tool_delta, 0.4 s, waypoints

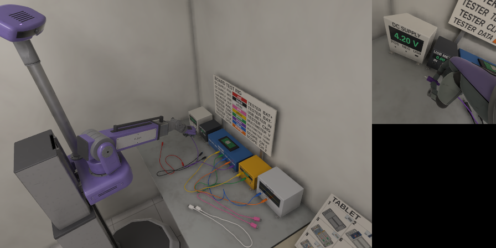R -93 1032 1324, -12 96 27, 93 1 37, 0, tips 18 38 105, 19 56 103, 7 32 73, -8 28 67, -17 31 57. Base. Camera 1098, -7 57 82, 99 12 0

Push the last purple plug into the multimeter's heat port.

R399517459495500533501t503520484i504483488m500500497r500501497l500500500 B500500500
